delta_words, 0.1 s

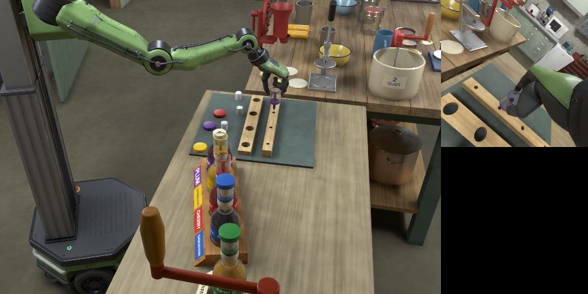R 183 818 1433, 0 100 0, 100 0 0, 19, tips 15 24 124, 15 70 125, 6 44 63, -10 42 56. Base. Camera 941, 0 59 81, 100 1 0

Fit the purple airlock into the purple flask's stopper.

R up 25 close 15t501514497i502486497m500500500r500499500
